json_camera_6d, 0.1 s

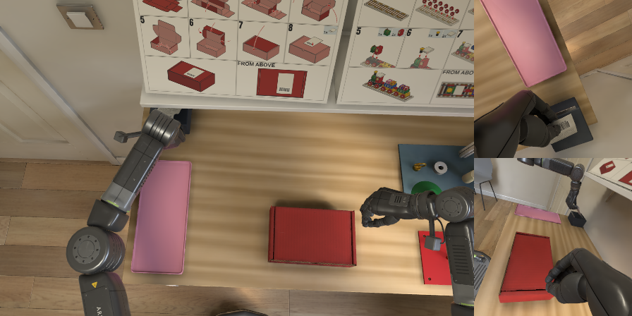R 337 164 988, -14 54 83, -88 -45 15, 0, tips 15 44 124, 21 54 126, 4 50 125, -13 51 122, -28 53 109. L -213 -103 1122, -18 -61 78, -11 -77 -63, 0, tips 15 -43 124, 20 -53 126, 3 -53 125, -12 -47 120, -27 -50 109. Base. Camera 1163, -1 -33 -94
{"right": {"position": [0.337, 0.164, 0.988], "rotation": [-0.458, 0.708, -0.538, -0.878, -0.455, 0.149], "gripper": 0.000, "thumb": [0.015, 0.044, 0.124], "index": [0.021, 0.054, 0.126], "middle": [0.004, 0.050, 0.125], "ring": [-0.013, 0.051, 0.122], "little": [-0.028, 0.053, 0.109]}, "left": {"position": [-0.213, -0.103, 1.122], "rotation": [-0.978, 0.199, -0.066, -0.115, -0.770, -0.627], "gripper": 0.000, "thumb": [0.015, -0.043, 0.124], "index": [0.020, -0.053, 0.126], "middle": [0.003, -0.053, 0.125], "ring": [-0.012, -0.047, 0.120], "little": [-0.027, -0.050, 0.109]}, "base": [0.000, 0.000, 0.000]}

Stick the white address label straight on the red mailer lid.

{"right": {"position": [0.336, 0.163, 0.990], "rotation": [-0.457, 0.707, -0.540, -0.878, -0.454, 0.150], "gripper": 0.001, "thumb": [0.015, 0.048, 0.122], "index": [0.021, 0.052, 0.124], "middle": [0.004, 0.049, 0.125], "ring": [-0.013, 0.051, 0.122], "little": [-0.028, 0.053, 0.109]}, "left": {"position": [-0.213, -0.108, 1.112], "rotation": [-0.978, 0.200, -0.065, -0.116, -0.772, -0.625], "gripper": 0.000, "thumb": [0.017, -0.057, 0.118], "index": [0.020, -0.044, 0.122], "middle": [0.004, -0.047, 0.122], "ring": [-0.012, -0.049, 0.121], "little": [-0.027, -0.051, 0.109]}, "base": [0.000, 0.000, 0.000]}
